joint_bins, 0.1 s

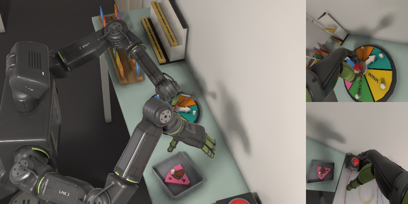R joints 114 37 -67 80 -103 103 -141, 534 -218 322, 0 0 -100, 100 0 0, 96, tips 15 -12 123, 21 106 124, 4 106 125, -13 107 122, -28 104 102. L joints 110 22 -113 87 83 -102 132, 537 178 55, 0 0 -100, -29 -96 0, 38, tips 15 -20 124, 24 -73 126, 7 -74 125, -10 -40 66, -21 -39 59. Torso joints 256. Camera 340 -1017 1478, 6 65 -76, 100 -7 2

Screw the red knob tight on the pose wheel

128 128 128 128 128 128 128 255 128 128 128 128 128 128 128 128 128 128 128 128 128 128 128 125 117 123 102 148 117 151 92 129 124 128 128 130 128 128 130 128 128 128 128 128 128 128 128
